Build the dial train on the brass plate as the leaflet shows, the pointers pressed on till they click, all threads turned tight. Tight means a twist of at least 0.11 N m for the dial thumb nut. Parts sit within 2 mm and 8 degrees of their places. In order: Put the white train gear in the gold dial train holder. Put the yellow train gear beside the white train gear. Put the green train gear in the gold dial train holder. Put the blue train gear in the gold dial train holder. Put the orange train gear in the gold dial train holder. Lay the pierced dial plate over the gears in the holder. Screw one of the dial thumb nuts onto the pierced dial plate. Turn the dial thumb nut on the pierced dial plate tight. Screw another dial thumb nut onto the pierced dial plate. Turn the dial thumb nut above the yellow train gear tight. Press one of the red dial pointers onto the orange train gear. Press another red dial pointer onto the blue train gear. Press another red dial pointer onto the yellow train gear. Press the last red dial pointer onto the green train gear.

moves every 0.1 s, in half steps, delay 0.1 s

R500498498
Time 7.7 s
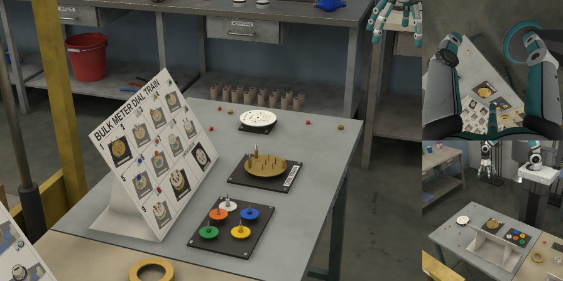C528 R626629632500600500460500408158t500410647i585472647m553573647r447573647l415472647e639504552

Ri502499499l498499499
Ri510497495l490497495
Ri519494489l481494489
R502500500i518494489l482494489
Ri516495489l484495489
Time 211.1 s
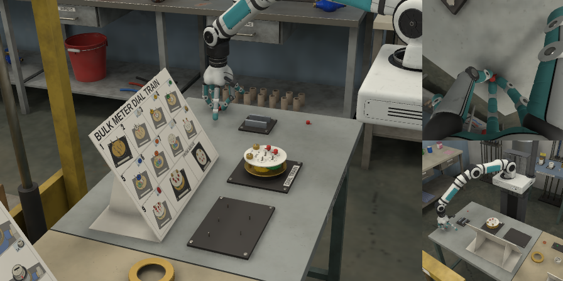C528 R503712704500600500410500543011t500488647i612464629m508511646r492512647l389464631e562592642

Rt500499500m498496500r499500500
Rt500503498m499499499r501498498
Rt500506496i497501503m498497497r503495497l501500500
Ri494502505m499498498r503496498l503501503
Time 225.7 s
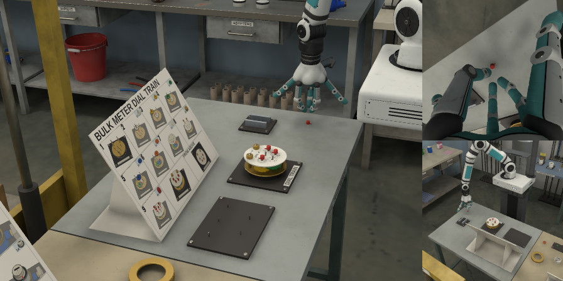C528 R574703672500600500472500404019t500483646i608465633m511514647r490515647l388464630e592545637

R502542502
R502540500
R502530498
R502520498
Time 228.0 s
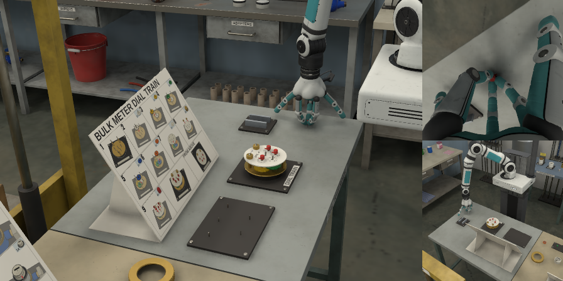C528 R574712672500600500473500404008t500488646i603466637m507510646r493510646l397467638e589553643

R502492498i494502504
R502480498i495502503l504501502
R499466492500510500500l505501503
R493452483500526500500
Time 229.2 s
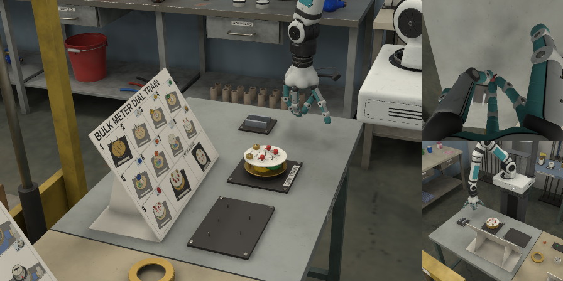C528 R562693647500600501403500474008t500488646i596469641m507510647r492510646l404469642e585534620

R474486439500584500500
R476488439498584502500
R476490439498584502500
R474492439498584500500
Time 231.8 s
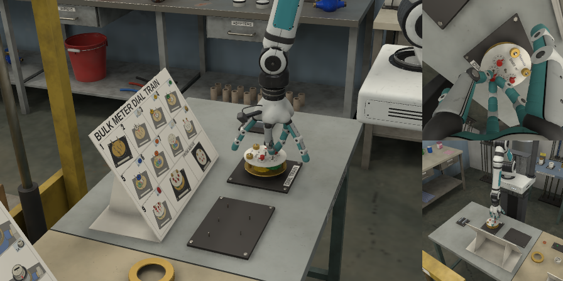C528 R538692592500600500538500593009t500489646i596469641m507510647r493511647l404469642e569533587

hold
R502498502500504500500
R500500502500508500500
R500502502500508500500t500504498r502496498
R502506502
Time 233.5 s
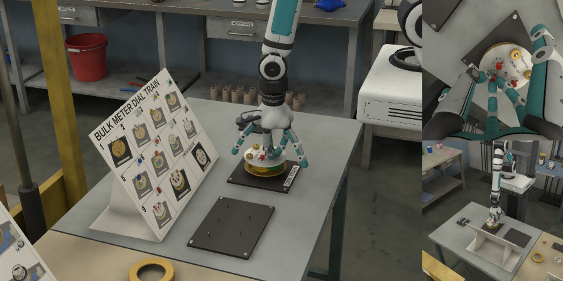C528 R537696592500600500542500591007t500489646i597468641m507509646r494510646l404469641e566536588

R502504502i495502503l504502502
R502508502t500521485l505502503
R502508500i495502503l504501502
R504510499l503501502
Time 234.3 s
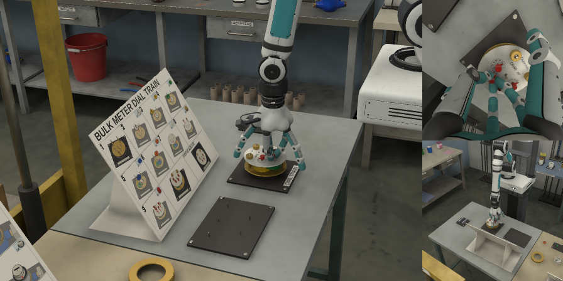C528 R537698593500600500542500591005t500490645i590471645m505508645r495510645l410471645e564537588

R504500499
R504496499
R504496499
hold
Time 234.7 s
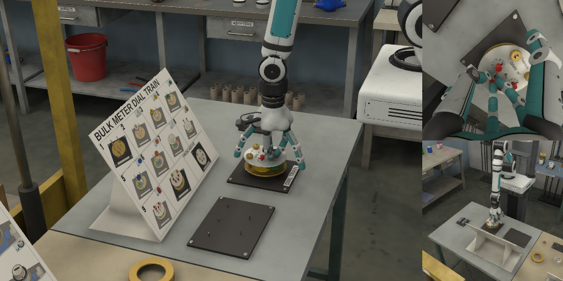C528 R537697592500600500542500591006t500490645i589471645m506509645r494510646l411471645e565537588

hold
hold
R502498502500510500500
R502500502500516500500
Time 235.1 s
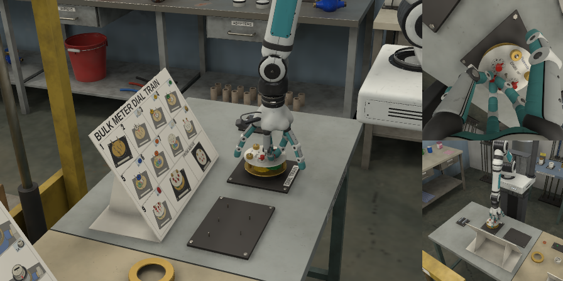C528 R537697593501600500546500589006t500490645i589471645m506509645r494510646l411471645e565537588

R502500500500512502500r510481486
hold
hold
hold
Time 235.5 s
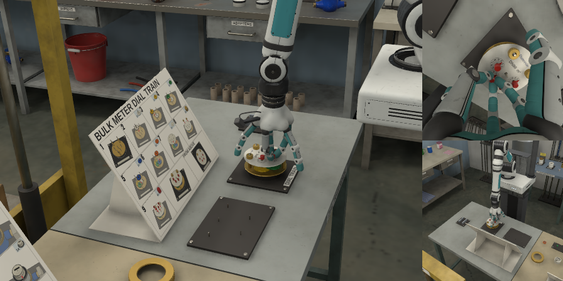C528 R537697592500600500549500587006t500490645i589471645m506509645r494510646l411471645e565537588

R502498502t500511494m494492495r505490494
R502496502t500501500m500499500r501500500
Rt500499500m500501500r500501500
R504496499m500501499
Rt500500499m500500499r499500499
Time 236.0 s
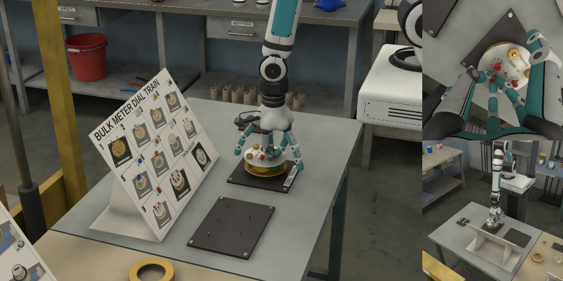C528 R537697592500600500549500587010t500488646i589471645m507510646r493512647l411471645e565536588

R502496502t500500499m500500499r499500499
R502494502t500497499m502502499r498502499
hold
Rr499502500
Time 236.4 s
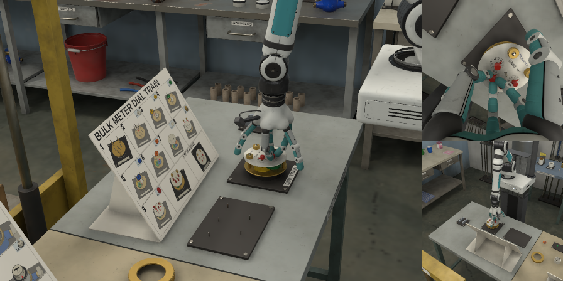C528 R537696592500600500549500587014t500485645i589471645m508512645r492513645l411471645e566536588

Rt500499501i511497494m501502501r499501501l489497494
Rt500498501i516495491m501502501r499501501l487496492
Rl487496492
R502496502t500497501i512496491m502503501r498502501l488496492
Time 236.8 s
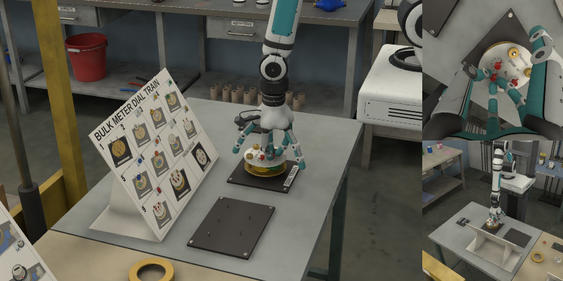C528 R537696592500600500549500587018t500483646i603467638m510514646r491514646l399467638e566536588

R502488502t500494501i509497492m504505501r496504501l491497493
R502480502t500491500m506507500r494507500l492497493
R504468499t500489500i505498496m507509500r493509500
R504454501t500489500m507510500r493510500
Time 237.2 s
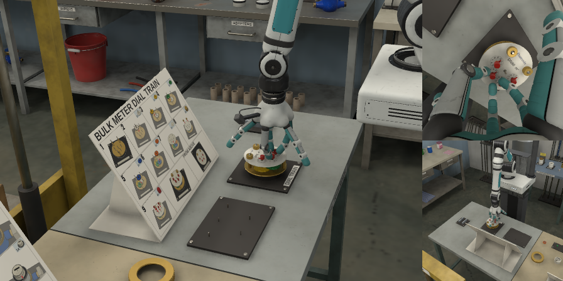C528 R537693592500600500549500587031t500476646i611464631m514519646r487519647l390464631e569533587

R503440506t500489500m507510500r493510500
R504434512
R507440517
R508452523r499501500
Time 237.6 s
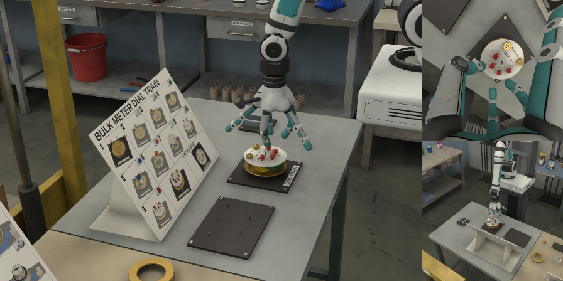C528 R538681594499600500549500587056t500464646i613463629m521529646r479529647l388463629e582525586

R508472525
R507490521
R506500511
hold
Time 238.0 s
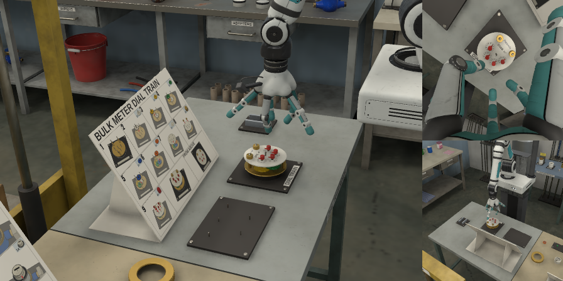C528 R539676598500600500549500587058t500463646i613463629m522530646r479530647l388463629e586523588

R502500502
hold
hold
hold
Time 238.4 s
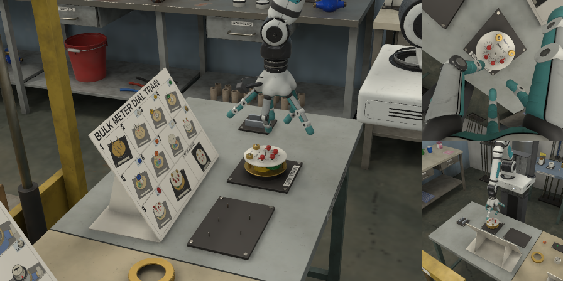C528 R539676598500600500549500587058t500463646i613463629m522530646r479530647l388463629e585523588

hold
hold
hold
hold
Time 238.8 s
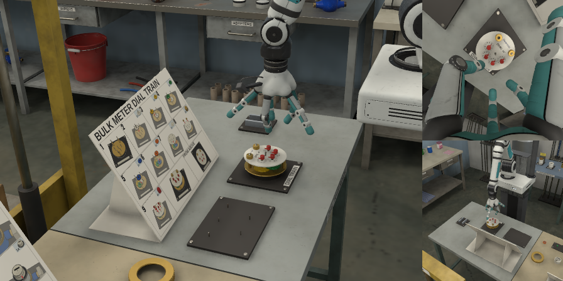C528 R539676598500600500549500587058t500463646i613463629m522530646r479530647l388463629e585523588

done
